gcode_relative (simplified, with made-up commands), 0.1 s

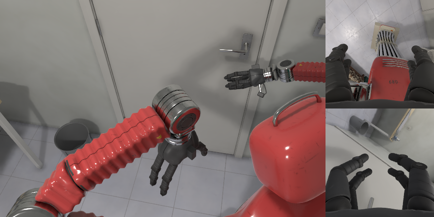R 579 -329 971, 61 70 -37, -19 58 79, 40, tips 18 -30 146, 18 26 146, -18 26 146, -18 -26 146. L 250 155 1251, 0 0 -100, 20 -98 0, 126, tips 18 74 147, 18 -74 147, -18 -74 147, -18 74 147. Camera -46 340 1931, 55 -29 -78, -54 -84 -7

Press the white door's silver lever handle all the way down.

T1 G91 G1 X3.3 Y0.1 Z-3.2 A2.2 B-1.6 C-2.5 S45.1
